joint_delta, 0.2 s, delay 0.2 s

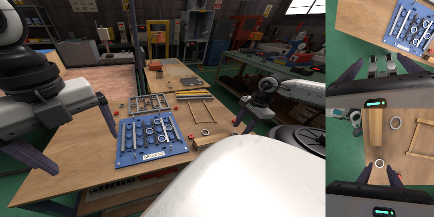R joints 82 133 -92 114 -89 80 -72, 126 -599 908, 0 -1 -100, 79 -62 0, 54. L joints 114 10 -87 94 114 -95 86, 372 -22 1093, 0 0 -100, 0 -100 0, 128. Torso joints 365. Base. Head -43 39. Camera 132 -59 1345, 57 -53 -63, -68 -73 0

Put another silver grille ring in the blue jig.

R504491456497480463506500 L501500500499501499500500
